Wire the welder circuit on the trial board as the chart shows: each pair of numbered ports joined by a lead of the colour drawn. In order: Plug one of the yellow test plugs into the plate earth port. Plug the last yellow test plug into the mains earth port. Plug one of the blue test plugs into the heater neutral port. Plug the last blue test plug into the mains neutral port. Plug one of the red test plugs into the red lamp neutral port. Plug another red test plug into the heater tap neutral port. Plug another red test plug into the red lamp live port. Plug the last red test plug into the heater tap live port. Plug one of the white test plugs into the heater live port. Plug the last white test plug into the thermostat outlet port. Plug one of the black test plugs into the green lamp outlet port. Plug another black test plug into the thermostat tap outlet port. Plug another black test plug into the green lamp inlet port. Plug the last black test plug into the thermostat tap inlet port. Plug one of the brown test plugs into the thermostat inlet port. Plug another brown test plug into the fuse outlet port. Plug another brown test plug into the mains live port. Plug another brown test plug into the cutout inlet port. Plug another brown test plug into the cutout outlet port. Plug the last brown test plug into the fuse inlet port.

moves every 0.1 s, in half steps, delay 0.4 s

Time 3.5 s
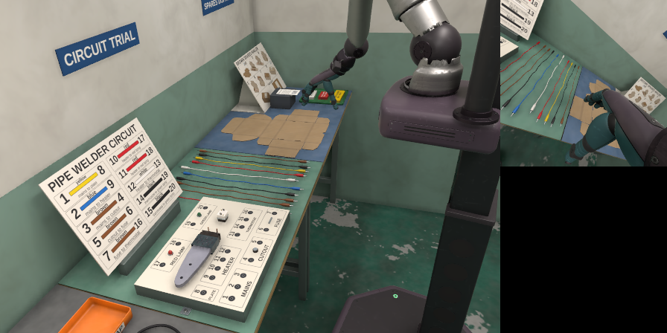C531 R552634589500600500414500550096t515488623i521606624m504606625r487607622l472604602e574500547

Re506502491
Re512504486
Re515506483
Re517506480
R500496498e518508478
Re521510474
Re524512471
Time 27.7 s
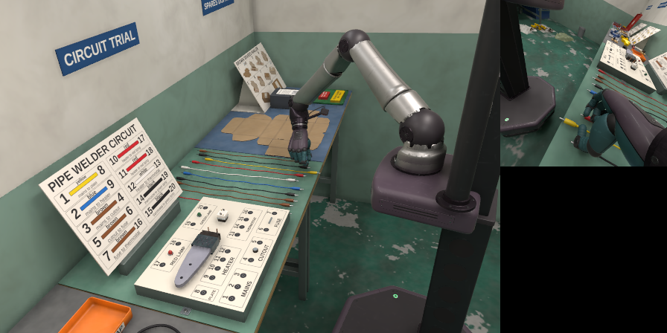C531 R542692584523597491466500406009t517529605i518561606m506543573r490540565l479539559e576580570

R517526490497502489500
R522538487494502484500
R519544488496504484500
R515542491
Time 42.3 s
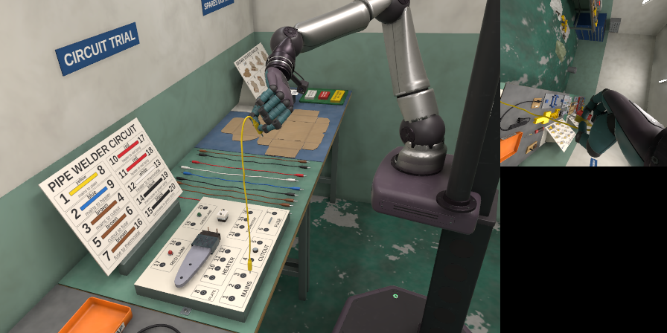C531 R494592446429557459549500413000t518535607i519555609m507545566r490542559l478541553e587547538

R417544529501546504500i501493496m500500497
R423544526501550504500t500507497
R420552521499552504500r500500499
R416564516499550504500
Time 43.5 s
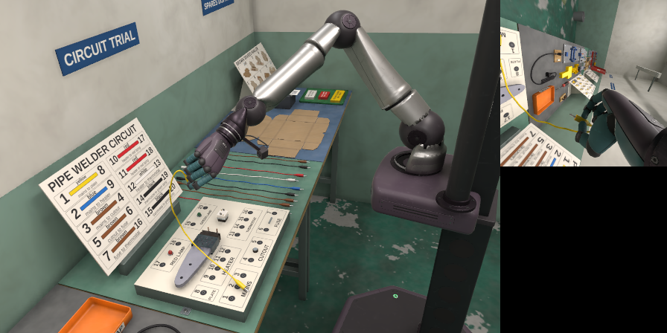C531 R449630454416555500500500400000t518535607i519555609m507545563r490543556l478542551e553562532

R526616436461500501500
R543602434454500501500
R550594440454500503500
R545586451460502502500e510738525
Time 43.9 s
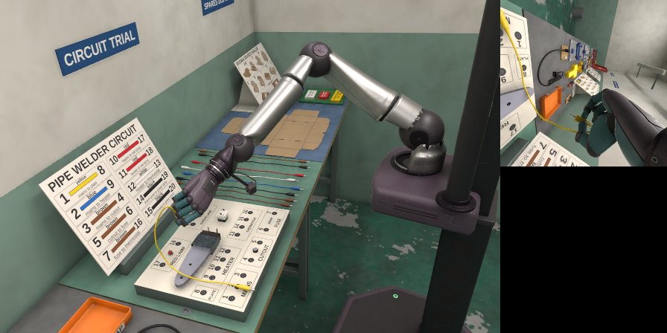C531 R443652446417555496500492400000t518535607i519555609m507545563r490543556l478542551e537586537

R531574468475502502500e519680507
R516554483t501505497i501494496r500501499e517612498
R507532496t500503498i500496497e511562497
R504516501498500501500t500503499m500500501r500500501l501499501e506528500
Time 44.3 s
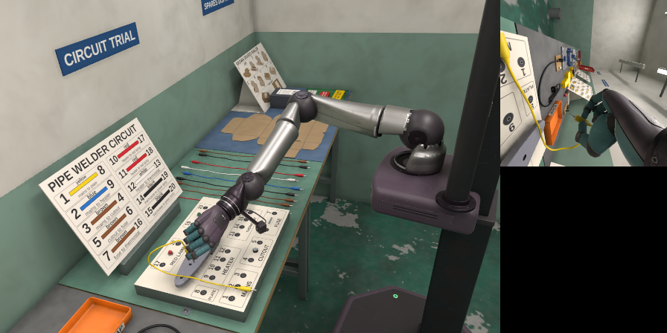C531 R450669435416552483499468405000t518535607i519555609m507545563r490543556l478542551e534628546

Ri500496498m500500502r500499502l501499502
Rm500500503r500499503
hold
hold
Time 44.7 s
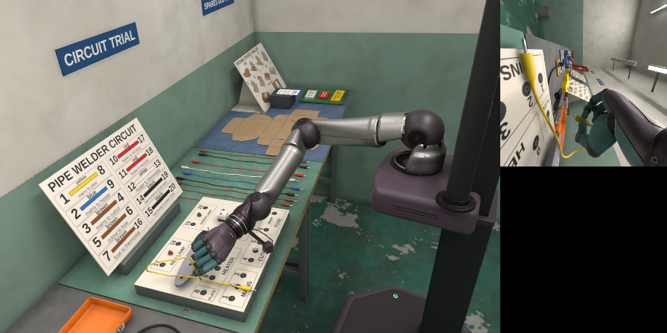C531 R452676433416551480499463407000t518534606i519555608m507545563r490543556l478542551e536642546

R501504494515498500500t501504498
R501510488529498499500
R500514484541500500500m500500499r500500499
R500516484545500501500t500505498i501494497r500500498l500500499
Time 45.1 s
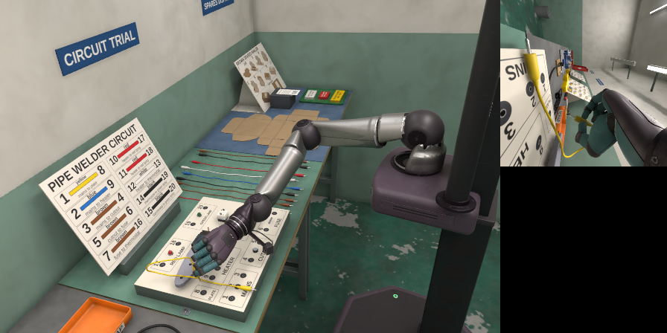C531 R452676433416550480499462407000t518534607i519555609m507544566r490542559l479541553e536642546

R499516487545502501500t500506497i501494496m500500498r500501498l500501498
R499518489541502500500t500507497i501493496r500501498
R500518492529502499500t501508496i502492495m500500498
R501516496t501509496i502491495
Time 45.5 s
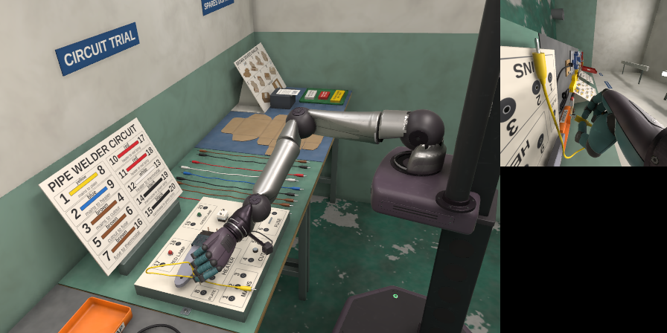C531 R451679431416553489500480402000t518535607i519554609m507544565r490542558l478541553e529623538

R502510500506500500500i502491494
Rt500506497i500493496m500501499
Rt500504498i500495497
Rm500500501
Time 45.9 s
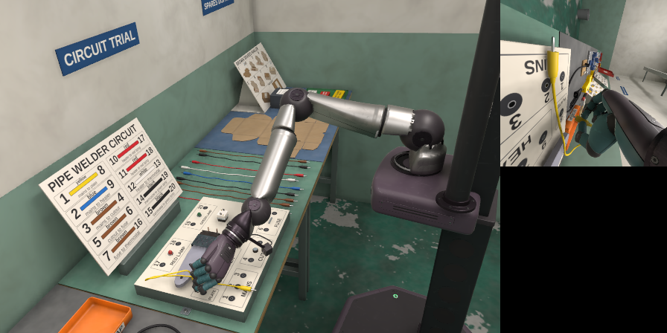C531 R451683429416554500499499400000t518535607i520554609m507545563r490543556l478542551e526607526

hold
Rr500500501
R504500501
R505502503e500514508
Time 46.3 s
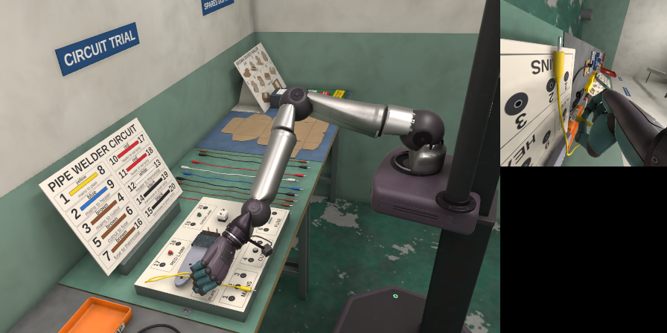C531 R451683430416554500499500400000t518535607i519554609m507545563r490543556l478542551e526607526

R507504504e500514508
R507506504
R508506502
R506508500
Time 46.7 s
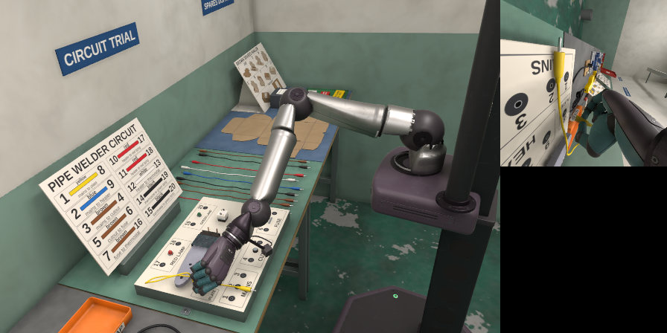C531 R451684430416554500500500400000t518535607i519554609m507545564r490543557l478542551e526608526

R506508500
R508508502
R508506502
R508504502
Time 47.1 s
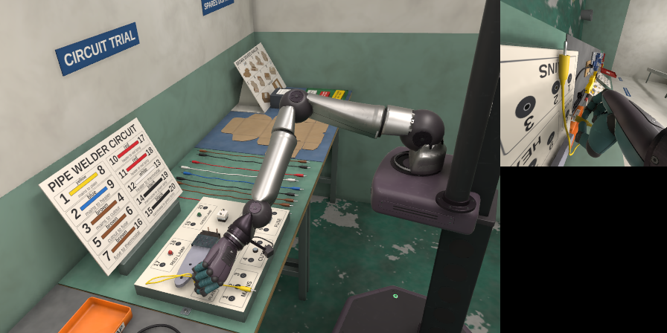C531 R452685430416554500500500400000t518535607i519554609m507545564r490543557l478542551e526610527

hold
R506504500l500500501
R508504502t500506497i501494496r500500499
R510504500t501507497i502493496l501500500
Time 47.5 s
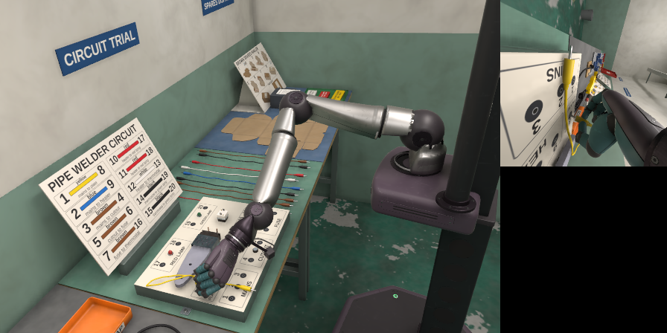C531 R453686430416554500499500400000t518534607i519554609m507545564r490543557l478542551e526611527

R512502501i502492495m500500499l500500499
R512502501t502508496i502491494
R512502501t502509496i501490494
R512502503
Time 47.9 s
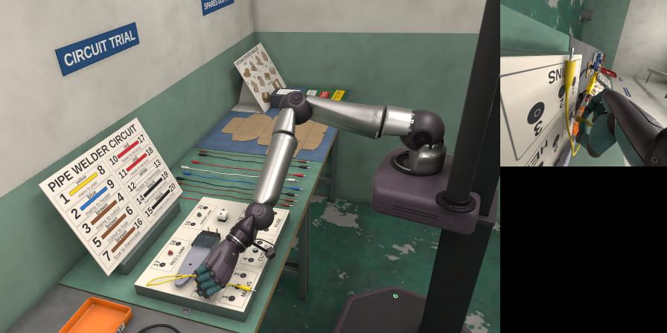C531 R453686430416554500499500400000t517535606i519555609m507545564r490543557l478542552e526611528

R512502503
R510502502
R507502504
R503504505
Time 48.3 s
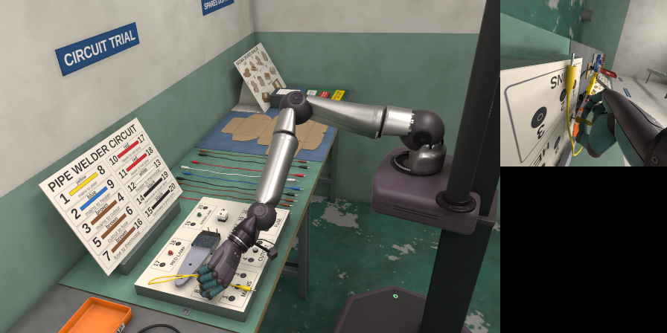C531 R455687430416554500500500400000t517535607i520555609m507545563r490543556l478542551e526611528

R501506504500500494500
R500506502500500485500
R498506500500500475500
R500506498501500469500
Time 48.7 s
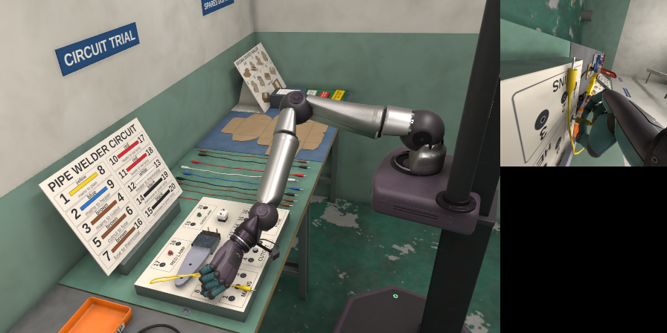C531 R455687430416554500500500400000t517535607i520555609m507545563r490543556l478542551e526611528

R500504500500500465500
R502500500501500463500t503508497i501491494
R503500503499500469500t502510495i501490494
hold
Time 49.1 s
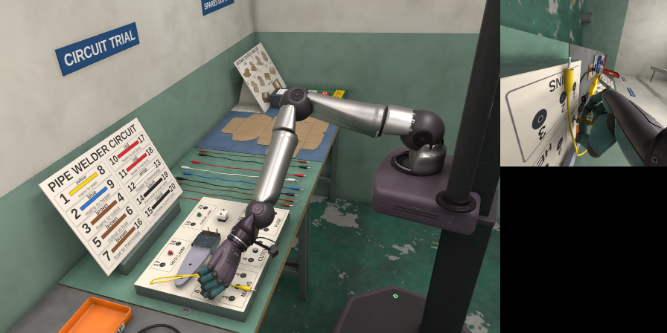C531 R455688430423563500500500400000t517535607i520555609m507545563r490543556l478542551e526605524

hold
hold
hold
hold
